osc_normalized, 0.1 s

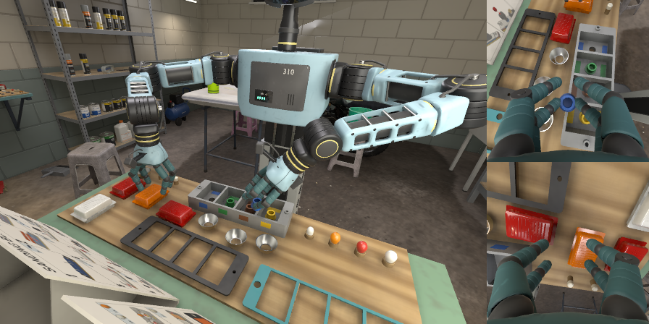R 481 -223 86, 0 0 -100, 23 -97 0, 53, tips 19 -35 131, 19 34 131, -19 34 131, -19 -34 131. L 431 65 116, 13 -60 -79, -98 -21 0, 17, tips 19 17 131, 19 -16 131, -19 -18 131, -19 18 131. Base. Camera 878 236 464, -81 -37 -47, -43 90 4

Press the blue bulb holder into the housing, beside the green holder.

[0.000, 0.000, 0.000, 0.000, 0.000, 0.000, 0.05, 0.000, 0.000, 0.000, 0.000, 0.000, 0.000, 0.000, 0.000, 0.000, 0.000, 0.000, 0.000, -0.036, -0.143, -0.002, 0.005, 0.001, -0.040, 0.69, 0.000, 0.000, 0.000, 0.000, 0.000, 0.000, 0.000, 0.000, 0.000, 0.000, 0.000, 0.000, 0.000, 0.000, 0.000]
